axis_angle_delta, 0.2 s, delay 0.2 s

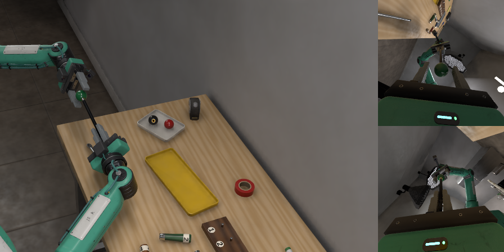R 530 -88 197, 5 99 10, -72 10 -68, 9. L 539 70 211, -5 -99 -9, 37 -10 92, 60. Camera 90 -1257 1265, 42 65 -64, 87 -48 8

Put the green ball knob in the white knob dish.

right position: 0.0 0.0 0.0; rotation: 0.06 0.99 0.10 46.5; gripper: 0.0
left position: 0.0 0.0 0.0; rotation: -0.05 -1.00 -0.09 26.8
